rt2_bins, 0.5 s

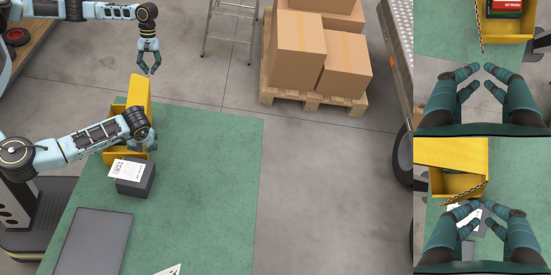R 584 -154 181, -1 34 -94, 100 0 0, 6, tips 19 -11 131, 19 11 131, -19 13 131, -19 -12 131. L 577 227 182, 1 -34 -94, -100 0 -1, 6, tips 19 10 131, 19 -11 131, -19 -12 131, -19 11 131. Base. Camera 721 -877 1135, 6 62 -78, 100 -3 6

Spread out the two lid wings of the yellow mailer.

0 128 128 128 128 128 128 255 128 135 127 128 120 126 128 121 127 128 136 126 128 128 128 128 128 128 255 128 123 127 128 134 126 128 135 126 128 121 126 128 128 128
